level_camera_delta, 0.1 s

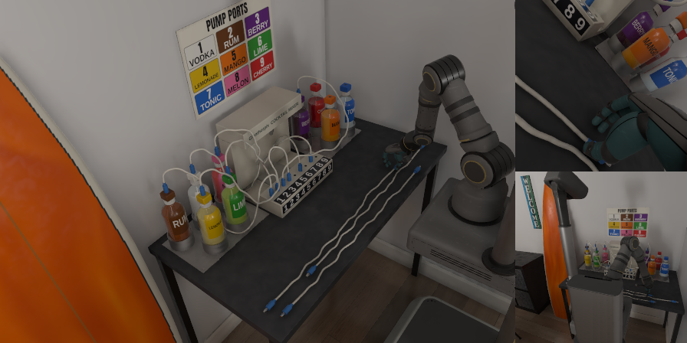R 387 1052 1306, 5 100 5, -67 0 74, 24, tips 13 21 104, 20 58 105, 6 57 106. Base. Camera 1072, -7 62 78, 99 11 0

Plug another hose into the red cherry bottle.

R502506498500500500501t500500500i500499500m500500500 B500500500
